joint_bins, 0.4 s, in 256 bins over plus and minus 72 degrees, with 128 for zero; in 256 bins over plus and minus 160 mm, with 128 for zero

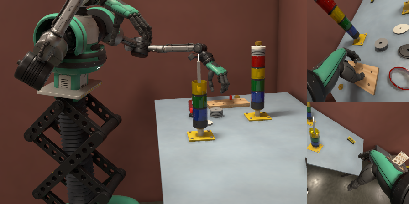R joints 29 73 29 120 82 -109 22, 379 -399 426, 0 0 -100, 100 0 0, 96, tips 15 -12 123, 21 106 124, 4 106 125, -13 107 122, -28 104 102. L joints 45 55 -38 85 73 -55 -16, 586 317 90, 1 -1 -100, -87 49 -2, 42, tips 15 -18 125, 24 -75 126, 7 -75 125, -10 -40 66, -21 -39 59. Torso joints 237. Base. Camera 743 -1616 580, -23 94 -27, 97 23 -6

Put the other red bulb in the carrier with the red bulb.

128 128 128 128 128 128 128 255 128 128 128 128 128 128 128 128 128 128 128 128 128 128 128 146 112 129 83 135 121 95 111 128 128 128 128 128 128 128 128 128 128 128 128 128 128 128 128 128 128 128
